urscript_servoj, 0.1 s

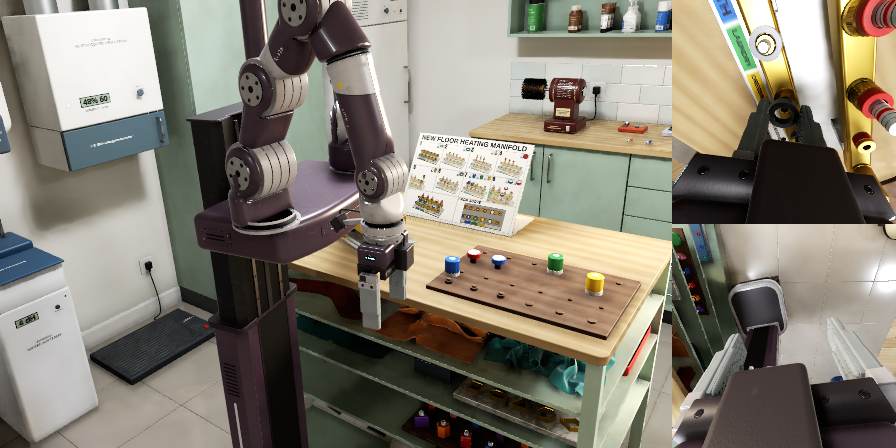R joints 13 20 9 133 0 18 -13, 329 -248 269, 0 0 -100, 0 -100 0, 94. L joints 120 50 34 66 -1 30 0, -168 579 115, -1 0 -100, 87 50 0, 33. Torso joints 906. Base. Camera 693 -1024 759, -46 81 -37, 88 48 -6
servoj([0.2201, 0.3457, 0.1654, 2.3256, 0.0006, 0.3060, -0.2208]) # right
rq_move(0) # right
servoj([2.0982, 0.8683, 0.5888, 1.1566, -0.0092, 0.5182, 0.0036]) # left
rq_move(166) # left
set_torso([0.906])
set_base([0.000, 0.000, 0.0000])

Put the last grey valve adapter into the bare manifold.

servoj([2.0971, 0.8751, 0.5895, 1.1530, -0.0093, 0.5145, 0.0048]) # left
rq_move(255) # left
